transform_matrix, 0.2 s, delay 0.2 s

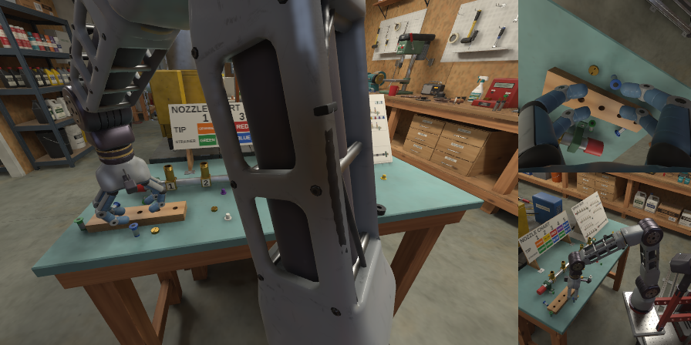R 789 43 55, 7 -2 -100, 10 100 -1, 41, tips 18 -29 130, 18 29 131, -18 29 131, -18 -29 131. Base. Head -47 27. Camera 312 123 366, 61 -65 -46, -73 -68 0
matrix: -0.993 0.097 0.075 0.789 0.095 0.995 -0.018 0.043 -0.076 -0.010 -0.997 0.055; gripper: 0.041; thumb: 0.018 -0.029 0.130; index: 0.018 0.029 0.131; middle: -0.018 0.029 0.131; ring: -0.018 -0.029 0.131
base: 0.000 0.000 0.000
head: -0.818 0.480

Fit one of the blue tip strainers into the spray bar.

matrix: -0.992 0.096 0.083 0.791 0.096 0.995 -0.010 0.060 -0.084 -0.001 -0.997 0.049; ring: -0.018 -0.029 0.130
